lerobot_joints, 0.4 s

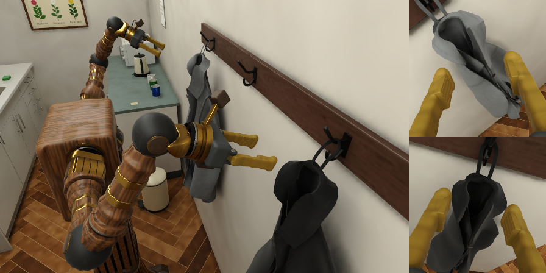R joints 151 81 88 83 -90 -80 2, 437 -573 1688, 93 0 -38, 0 -100 0, 60. L joints 157 74 86 118 105 79 23, 380 291 1659, 82 -30 -48, -42 -90 -15, 60. Torso joints 679. Camera 213 -944 2003, 24 80 -55, 96 -30 0
{"right_j1.pos": 150.8, "right_j2.pos": 81.3, "right_j3.pos": 88.1, "right_j4.pos": 83.2, "right_j5.pos": -90.0, "right_j6.pos": -80.0, "right_j7.pos": 1.9, "right_grip.pos": 60, "left_j1.pos": 156.9, "left_j2.pos": 73.7, "left_j3.pos": 86.0, "left_j4.pos": 117.8, "left_j5.pos": 105.4, "left_j6.pos": 78.8, "left_j7.pos": 23.0, "left_grip.pos": 60, "t1.pos": 678.7}

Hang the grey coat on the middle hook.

{"right_j1.pos": 147.4, "right_j2.pos": 75.4, "right_j3.pos": 85.6, "right_j4.pos": 75.5, "right_j5.pos": -88.9, "right_j6.pos": -74.3, "right_j7.pos": 0.1, "right_grip.pos": 60, "left_j1.pos": 154.4, "left_j2.pos": 68.4, "left_j3.pos": 88.3, "left_j4.pos": 119.1, "left_j5.pos": 87.2, "left_j6.pos": 78.3, "left_j7.pos": 44.1, "left_grip.pos": 60, "t1.pos": 678.0}
